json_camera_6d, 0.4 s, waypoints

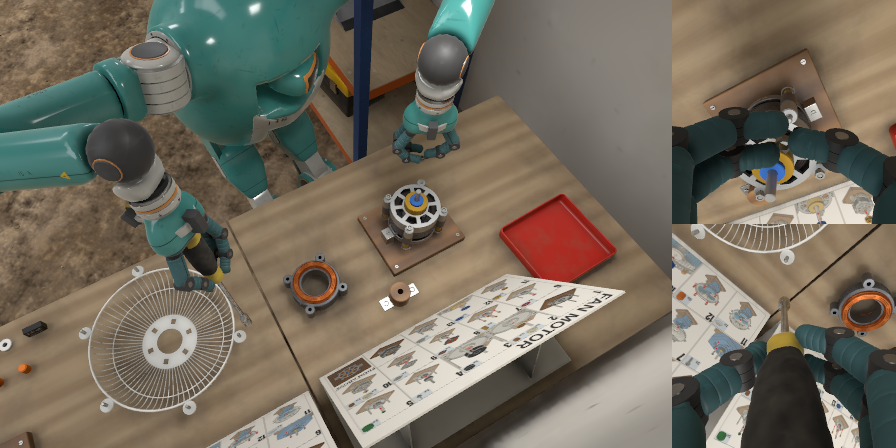R -181 72 724, 26 66 70, 28 -75 60, 15, tips 0 -17 145, 12 15 146, -12 16 146. L 161 -126 929, 2 48 88, 100 2 -3, 2, tips 0 11 130, 12 -6 129, -12 -10 131. Base. Camera 930, -3 -47 -88
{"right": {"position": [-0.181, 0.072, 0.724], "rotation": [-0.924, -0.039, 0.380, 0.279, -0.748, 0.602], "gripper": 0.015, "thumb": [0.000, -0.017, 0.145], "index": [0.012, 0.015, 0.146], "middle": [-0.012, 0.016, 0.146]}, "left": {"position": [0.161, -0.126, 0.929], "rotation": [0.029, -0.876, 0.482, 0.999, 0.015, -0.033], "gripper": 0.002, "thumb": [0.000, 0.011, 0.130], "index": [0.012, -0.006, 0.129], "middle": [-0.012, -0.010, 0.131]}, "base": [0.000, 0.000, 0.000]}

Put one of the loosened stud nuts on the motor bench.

{"right": {"position": [-0.182, 0.073, 0.724], "rotation": [-0.924, -0.040, 0.380, 0.280, -0.748, 0.602], "gripper": 0.000, "thumb": [0.000, 0.004, 0.135], "index": [0.012, -0.001, 0.139], "middle": [-0.012, -0.001, 0.139]}, "left": {"position": [0.148, -0.155, 0.950], "rotation": [0.564, -0.731, 0.384, 0.826, 0.489, -0.281], "gripper": 0.000, "thumb": [0.000, 0.009, 0.128], "index": [0.012, -0.006, 0.130], "middle": [-0.012, -0.005, 0.129]}, "base": [0.000, 0.000, 0.000]}
